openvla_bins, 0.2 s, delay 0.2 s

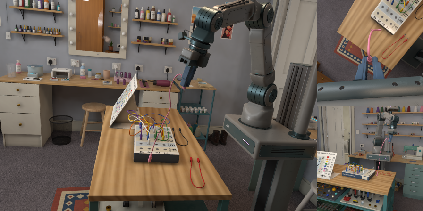R 95 -80 886, -30 87 39, 66 -10 74, 11. Base. Camera 1393, 9 -95 -29

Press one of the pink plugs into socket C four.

123 130 123 124 175 140 0 128 128 128
